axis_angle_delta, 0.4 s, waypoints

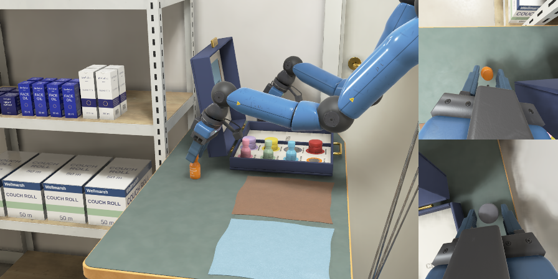R 569 -463 54, 50 -3 -87, -7 -100 0, 58. L 707 76 76, 44 -9 -89, -21 -98 0, 40. Base. Camera 310 1544 661, 22 -92 -33, -97 -23 -2

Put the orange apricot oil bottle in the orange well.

right position: 0.2 0.0 -0.3; rotation: -0.55 -0.83 -0.04 0.1; gripper: 5.5
left position: 0.0 0.0 0.0; rotation: -0.32 -0.94 0.16 0.1; gripper: 3.7
